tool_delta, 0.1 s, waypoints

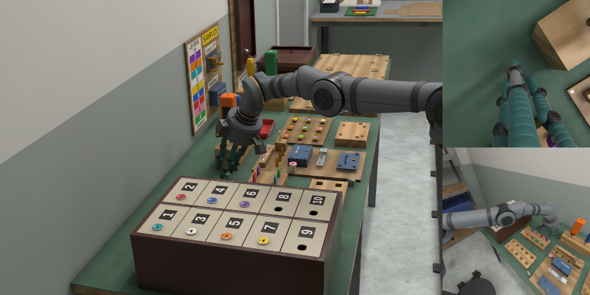R -37 724 1442, -35 90 27, 19 -21 96, 32. Base. Camera 755, -3 41 91, 100 6 0

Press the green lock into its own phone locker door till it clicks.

R500500499501500500493 B500500500
